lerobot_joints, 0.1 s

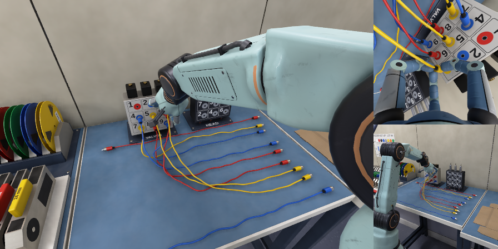R joints -12 3 97 -21 28 15, 594 81 141, 67 0 -75, 73 18 65, 10, tips 0 -12 130, 13 12 133, -10 0 129. Torso joints 107. Base. Head -18 38. Camera 76 183 488, 75 -24 -62, -31 -95 0
{"j1.pos": -11.7, "j2.pos": 2.5, "j3.pos": 97.3, "j4.pos": -20.7, "j5.pos": 28.1, "j6.pos": 14.7, "grip.pos": 7, "thumb_x.pos": 0.0, "thumb_y.pos": -12.2, "thumb_z.pos": 129.5, "index_x.pos": 13.0, "index_y.pos": 11.7, "index_z.pos": 132.5, "middle_x.pos": -9.6, "middle_y.pos": -0.3, "middle_z.pos": 129.4, "t1.pos": 107.1, "forward.pos": 0.0, "left.pos": 0.0, "turn_left.pos": 0.0, "pan.pos": -18.0, "tilt.pos": 38.0}

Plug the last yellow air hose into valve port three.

{"j1.pos": -11.7, "j2.pos": 2.6, "j3.pos": 97.3, "j4.pos": -20.7, "j5.pos": 28.1, "j6.pos": 14.6, "grip.pos": 0, "thumb_x.pos": 0.0, "thumb_y.pos": -0.5, "thumb_z.pos": 122.3, "index_x.pos": -5.7, "index_y.pos": -2.8, "index_z.pos": 115.4, "middle_x.pos": 8.4, "middle_y.pos": -5.4, "middle_z.pos": 115.8, "t1.pos": 107.2, "forward.pos": 0.0, "left.pos": 0.0, "turn_left.pos": 0.0, "pan.pos": -17.9, "tilt.pos": 38.1}
